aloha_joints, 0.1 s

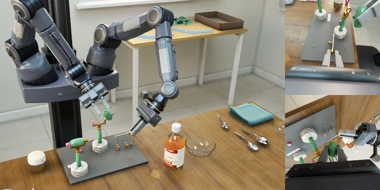R joints -22 52 8 123 27 -40 1, 472 46 137, 67 34 -65, 2 88 48, 25. L joints 16 58 4 82 29 50 55, 533 128 72, 0 -72 -69, -100 0 0, 11. Torso joints 525. Base. Camera 1553 -327 794, -81 39 -45, 43 90 2
[0.283, 1.014, 0.070, 1.440, 0.506, 0.870, 0.958, 0.10, -0.389, 0.901, 0.136, 2.140, 0.478, -0.699, 0.009, 0.23, 0.525, 0.000, 0.000, 0.000]

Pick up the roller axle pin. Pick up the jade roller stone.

[0.275, 0.961, 0.067, 1.476, 0.502, 0.889, 0.970, 0.00, -0.248, 0.784, 0.219, 2.126, 0.572, -0.468, 0.166, 0.00, 0.525, 0.000, 0.000, 0.000]
